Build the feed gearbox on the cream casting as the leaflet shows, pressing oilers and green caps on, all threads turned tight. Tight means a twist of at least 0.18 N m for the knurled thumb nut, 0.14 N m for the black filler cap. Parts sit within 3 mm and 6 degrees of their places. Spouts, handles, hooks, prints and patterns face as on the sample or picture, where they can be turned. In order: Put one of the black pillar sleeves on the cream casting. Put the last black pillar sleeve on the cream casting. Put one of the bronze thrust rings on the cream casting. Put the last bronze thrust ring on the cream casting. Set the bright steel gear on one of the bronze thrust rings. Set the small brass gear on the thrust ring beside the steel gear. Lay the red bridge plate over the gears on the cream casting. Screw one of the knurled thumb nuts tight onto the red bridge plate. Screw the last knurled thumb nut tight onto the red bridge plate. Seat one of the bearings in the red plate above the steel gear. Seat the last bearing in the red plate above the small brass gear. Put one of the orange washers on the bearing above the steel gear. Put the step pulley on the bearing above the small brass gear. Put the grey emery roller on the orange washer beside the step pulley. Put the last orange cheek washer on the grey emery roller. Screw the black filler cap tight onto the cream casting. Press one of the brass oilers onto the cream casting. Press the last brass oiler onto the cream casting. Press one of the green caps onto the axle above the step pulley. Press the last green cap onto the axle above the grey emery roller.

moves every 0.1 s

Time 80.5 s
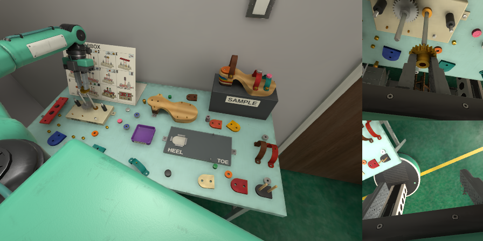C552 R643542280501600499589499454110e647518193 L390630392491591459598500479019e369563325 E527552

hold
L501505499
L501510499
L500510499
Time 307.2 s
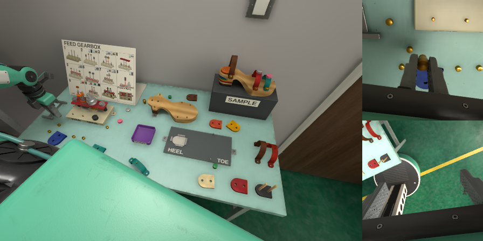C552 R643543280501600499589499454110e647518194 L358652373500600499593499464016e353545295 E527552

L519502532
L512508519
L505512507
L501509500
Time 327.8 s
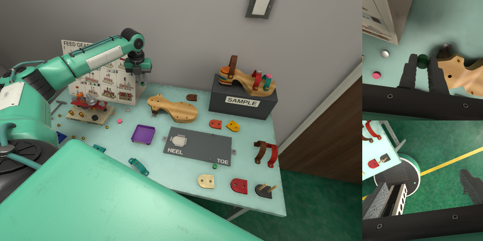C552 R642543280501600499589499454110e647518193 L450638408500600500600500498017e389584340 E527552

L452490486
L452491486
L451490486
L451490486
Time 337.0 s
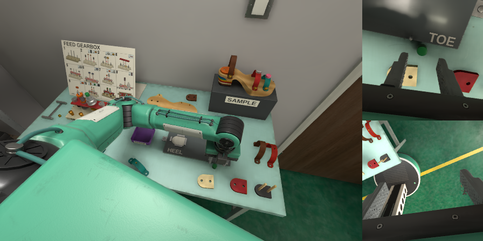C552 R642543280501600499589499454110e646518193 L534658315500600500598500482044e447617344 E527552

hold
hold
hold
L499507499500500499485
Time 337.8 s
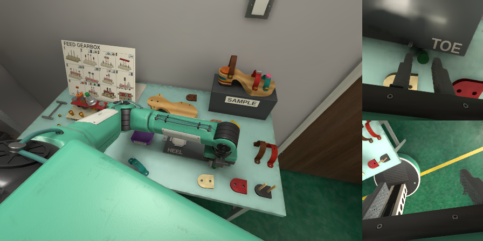C552 R642543280501600499589499454110e646518193 L534666315500600500598500482029e445620343 E527552

L499512500
L499507499500501500500
L499502499
L499500500500500500500
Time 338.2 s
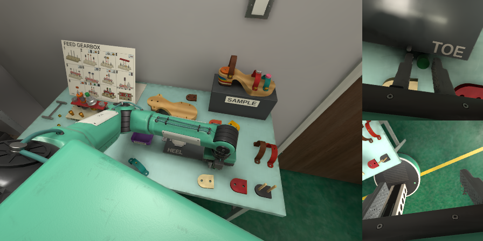C552 R642543280501600499589499454110e646518193 L534669315500600500598500481029e444621342 E527552

L499499500500500500471
hold
hold
hold
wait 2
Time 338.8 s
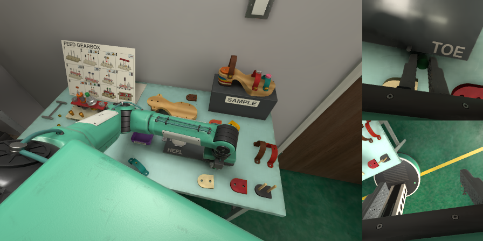C552 R642543280501600499589499454110e646518193 L534669315500600500598500481017e444621342 E527552

L494487502e497493506
L487474505e491487510
L474471513e476484510
L461476519e461482508
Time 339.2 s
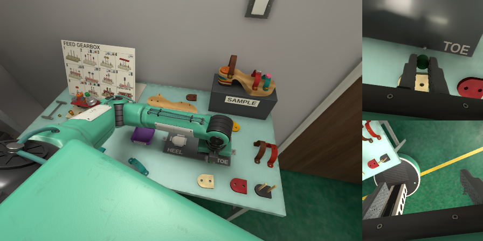C552 R642543280501600499589499454110e646518193 L526659319500600500598500481017e439616345 E527552

L453482522e451480505
L452485523e448479502
L451488524
L451489524
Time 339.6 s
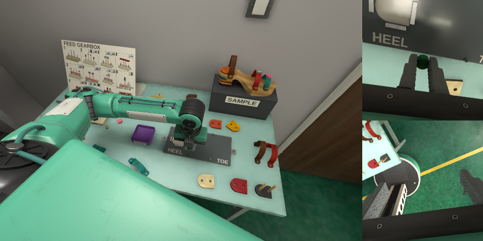C552 R642543280501600499589499454110e646518193 L508654328501600500598499481017e416607346 E527552

L452490524
L452489524
L452489523
L451490523
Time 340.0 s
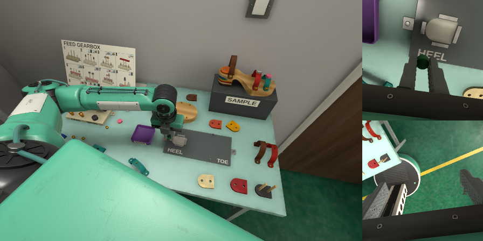C552 R642543280501600499589499454110e647518193 L485649340500600500598500480017e394596340 E527552

L451490524
L452490524
L452489524
L452489523
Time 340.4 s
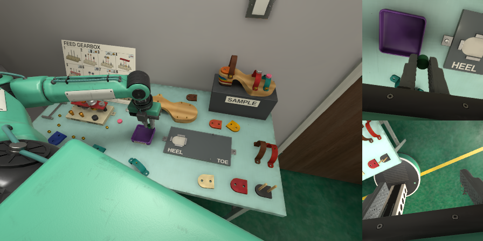C552 R643543280501600499589499454110e647518193 L464644351500600500598500480017e375583330 E527552

L452490523
L452490524
L452489524
L452489524
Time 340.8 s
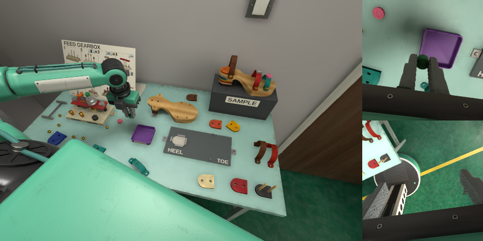C552 R643543280501600499589499454110e647518193 L444640361500600500598500480017e364570319 E527552

L452489523
L452490523500499501500
L452489523
L453489523
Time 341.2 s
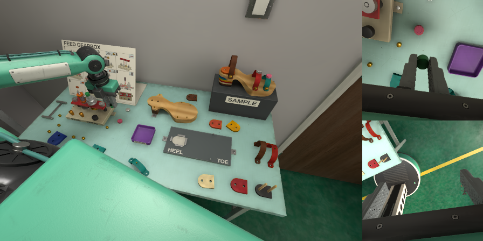C552 R643543280501600499589499454110e647518193 L423636372500600499598500481017e358560310 E527552

L453489523
L452489523
L452489523
L452489523e497499495
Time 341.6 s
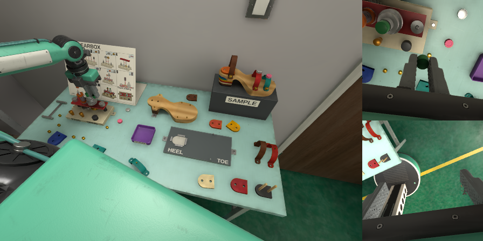C552 R643543280501600499589499454110e647518193 L405632381500600499598500481017e356555305 E527552

L452490524
L453491523
L456496521
L462500518
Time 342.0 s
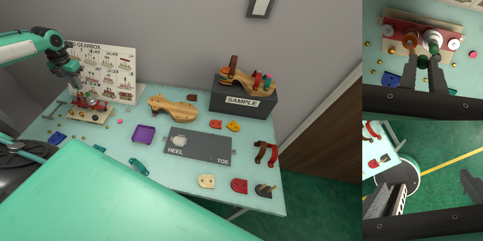C552 R643543280501600499589499454110e647518193 L383629393500600499598500481017e356555305 E527552

L477508511
L490513504
L498509500
hold
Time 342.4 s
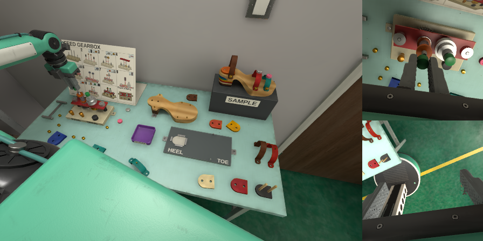C552 R643543280501600499589499454110e647518193 L378633395500600500598500481017e356557307 E527552

L501499498
hold
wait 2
L501499498
L502498498
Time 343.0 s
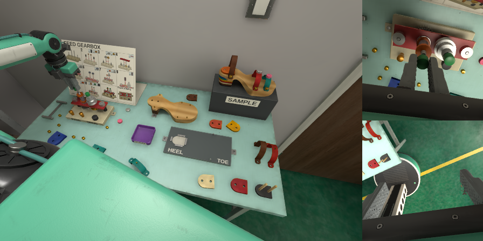C552 R643543280501600499589499454110e647518193 L378634395500600500598500481017e356557307 E527552

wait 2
L500499499
hold
L500502499
L500508499
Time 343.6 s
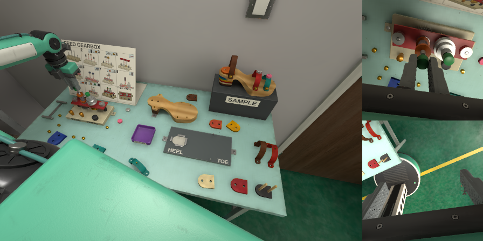C552 R643543280501600499589499454110e647518193 L379634395500600500598500481017e356557307 E527552

L501511499
L501509499
L500506499
L500505498
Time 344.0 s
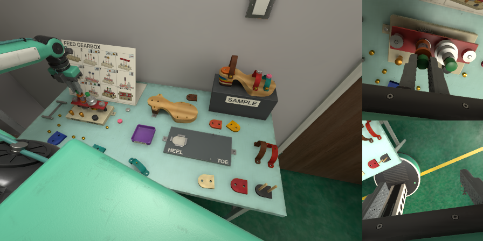C552 R643543280501600499589499454110e647518193 L379638395500600499598500481017e357558307 E527552

L501506498
L500508499
L500509499
L500513499
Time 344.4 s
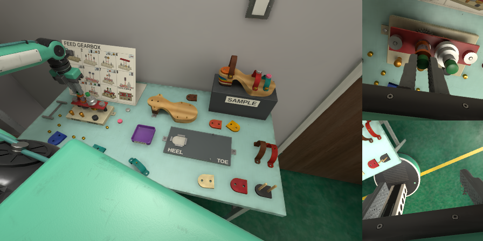C552 R643543280501600499589499454110e647518194 L378640395500600500598500481017e357558309 E527552

L500518499
L500523499
L500525499
L500524498498501499500
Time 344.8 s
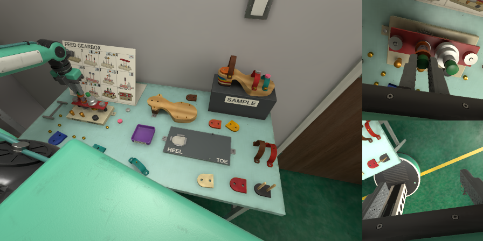C552 R643543280500600499589499454110e646518195 L378641397499600501598501482017e356559310 E527552

hold
hold
hold
L500517498
L500510498
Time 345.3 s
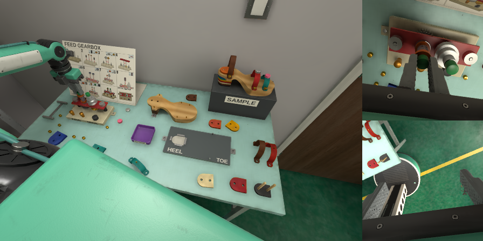C552 R642543281500600499589499454110e646518195 L378640397500600501598500481017e356559310 E527552

L500504498
L500500498
L500498498
L500496499
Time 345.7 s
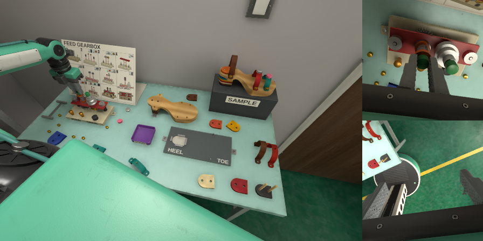C552 R643542280501600499589499454110e647518193 L379640395500600500598500481017e357558308 E527552

hold
hold
L500496499501500500510
hold
hold
